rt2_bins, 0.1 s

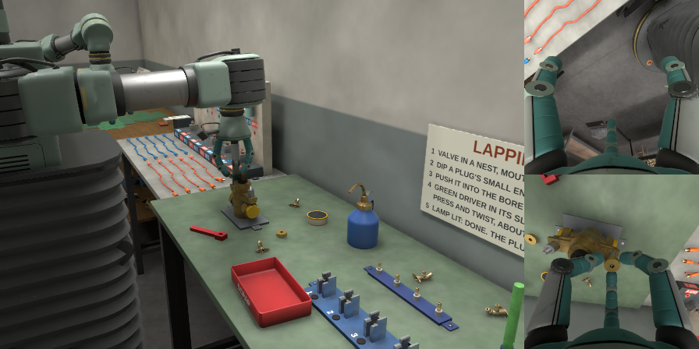R 498 44 108, 0 0 -100, 30 95 0, 27, tips 0 -22 146, 19 11 147, -19 11 147. L 248 409 221, 0 0 -100, 0 -100 0, 142, tips 0 82 147, 71 -41 147, -71 -41 147. Base. Camera 104 -958 468, 40 86 -32, 90 -43 -3

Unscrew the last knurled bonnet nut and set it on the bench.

0 128 128 128 128 128 128 206 128 128 128 128 128 128 128 128 128 128 128 128 128 128 128 0 128 128 128 128 128 128 128 128 128 128 128 128
